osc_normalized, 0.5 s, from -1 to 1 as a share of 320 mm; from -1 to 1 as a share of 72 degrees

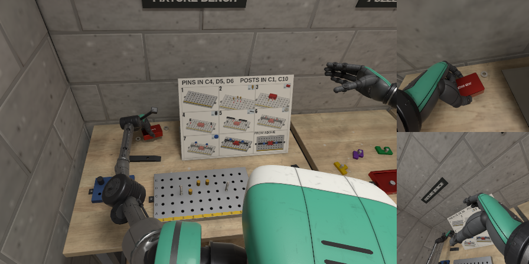R 524 -196 505, 12 98 -17, 99 -11 3, 96, tips 15 -12 123, 21 106 124, 4 106 125, -13 107 122, -28 104 102. L 708 414 48, 17 -37 -91, -90 -43 0, 33, tips 14 -12 125, 14 -77 125, 6 -43 66, -9 -41 59, -21 -41 54. Base. Camera -111 177 888, 70 1 -71, 5 -100 4

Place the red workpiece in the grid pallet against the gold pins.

[0.000, 0.000, 0.000, 0.000, 0.000, 0.000, -1.00, 0.000, 0.000, 0.000, 0.000, 0.000, 0.000, 0.000, 0.000, 0.000, 0.000, 0.000, 0.000, 0.000, 0.000, 0.000, -0.309, -0.113, 0.145, -0.002, -0.001, -0.126, 0.63, 0.000, 0.000, 0.000, 0.000, 0.000, 0.000, 0.000, -0.006, -0.006, -0.003, -0.001, -0.002, -0.001, -0.003, -0.006, 0.000, 0.000, 0.000]
